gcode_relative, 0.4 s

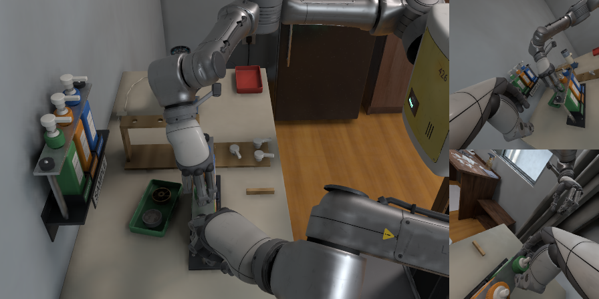R 622 166 971, -1 1 -100, -28 96 1, 37, tips 14 24 134, 25 77 136, 6 77 136, -11 44 71. L 588 392 1064, 30 -30 -91, -64 64 -42, 30, tips 15 -28 134, 26 -73 135, 7 -74 135, -11 -43 71. Base. Camera 575 807 1638, 0 -75 -66, -100 2 -2

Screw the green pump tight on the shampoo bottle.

T1 G91 G1 X-0.4 Y1.4 Z0.0 A0.2 B-0.1 C29.9 S36.8
T2 G91 G1 X-0.3 Y0.9 Z-0.1 A0.0 B0.0 C0.0 S30.1
